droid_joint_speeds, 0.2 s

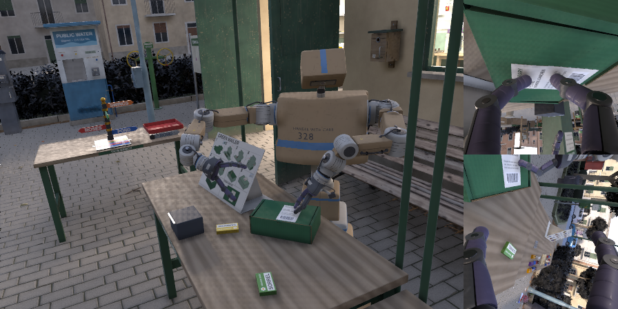R joints 102 58 -114 72 -15 62 68, 510 -281 268, 19 91 -37, 7 36 93, 126, tips 0 -75 146, 0 74 146. L joints 83 6 -82 76 -60 -1 -17, 433 -73 135, 6 -57 -82, 100 10 0, 23, tips 0 20 146, 0 -19 147. Torso joints 444. Base. Camera 1667 73 800, -90 -29 -33, -28 96 -8

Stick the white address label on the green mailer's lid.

[-0.01, -0.01, 0.00, -0.02, 0.00, 0.01, 0.00, 0.00, 0.000, 0.000, 0.000, 0.000, 0.000, 0.000, -0.04, 0.00, -0.02, -0.03, 0.03, -0.01, -0.04, 0.82, 0.000, 0.000, 0.000, 0.000, 0.000, 0.000, 0.000, 0.000, 0.000, 0.00]
